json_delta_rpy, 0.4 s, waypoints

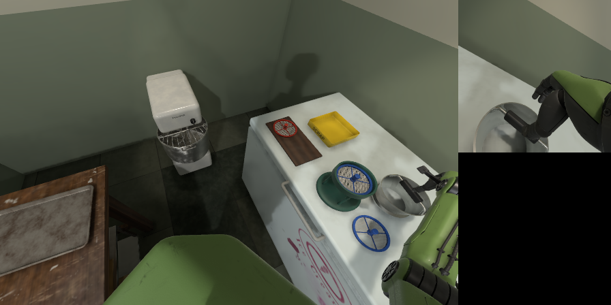R 728 -364 166, 27 -1 -96, 84 -49 24, 57, tips 15 11 124, 21 83 125, 4 83 125, -12 84 121. Base. Camera 106 43 735, 45 34 -83, 60 -80 0

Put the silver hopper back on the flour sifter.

{"arm": {"position": {"x": 0.0, "y": 0.0, "z": -30.0}, "rotation": {"roll": 2.9, "pitch": -0.5, "yaw": -1.8}, "grip": 0.43, "thumb": {"thumb_x": 0.1, "thumb_y": 7.6, "thumb_z": 0.0}, "index": {"index_x": 0.0, "index_y": -9.0, "index_z": 0.0}, "middle": {"middle_x": 0.0, "middle_y": -8.9, "middle_z": 0.1}, "ring": {"ring_x": 0.0, "ring_y": -9.0, "ring_z": 0.0}}, "base": {"forward": 0.1, "left": 0.0, "turn_left": 0.0}}
